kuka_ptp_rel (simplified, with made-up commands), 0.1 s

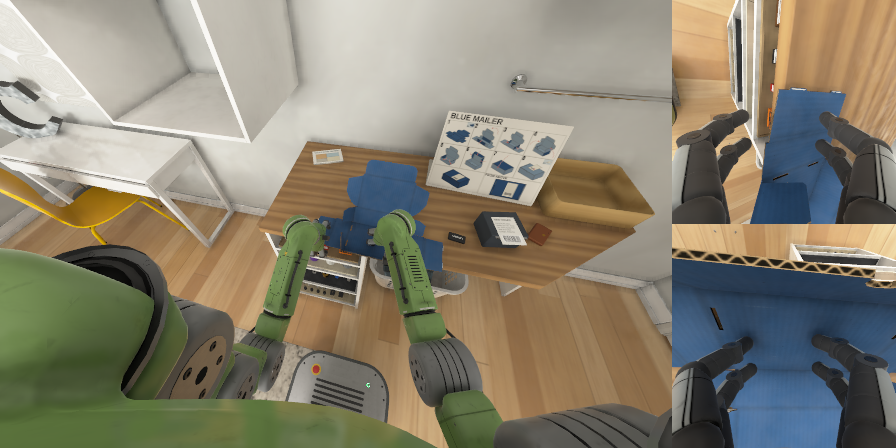R joints -21 -20 73 47 19 -91 -46, 561 -74 24, 42 4 -91, -7 100 1, 64, tips 18 -41 146, 18 39 145, -18 42 147, -18 -41 147. L joints -1 -8 11 110 34 -102 -141, 521 151 16, 49 -2 -87, 87 9 49, 78, tips 18 47 147, 18 -47 147, -18 -47 147, -18 47 147. Torso joints 701. Base. Camera 100 -31 722, 57 17 -80, 24 -97 -3

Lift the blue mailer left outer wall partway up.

R: GRIP(67.5)
L: PTP_REL {A1 -0.49, A2 0.88, A3 -0.29, A4 -1.08, A5 -1.01, A6 1.23, A7 0.43}
L: GRIP(79.6)
